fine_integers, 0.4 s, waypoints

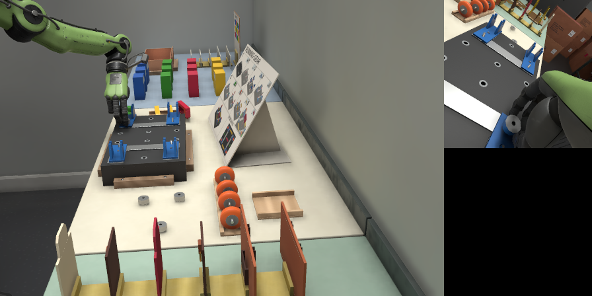R 389 -532 81, -2 0 -100, -95 -30 2, 11, tips 7 33 122, 25 65 126, 5 54 121, -10 43 56. Base. Camera -848 -1188 566, 88 25 -39, 26 -96 -3
38878,-53240,8075,25203,-18572,-194,1141,673,3328,12194,2480,6539,12603,457,5399,12105,-995,4280,5569,0,0,0

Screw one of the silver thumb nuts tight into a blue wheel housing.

39174,-53837,8160,25301,-18495,-14,3364,1295,2338,12390,2378,7261,12515,538,7386,12522,-995,3980,6169,5,0,-3
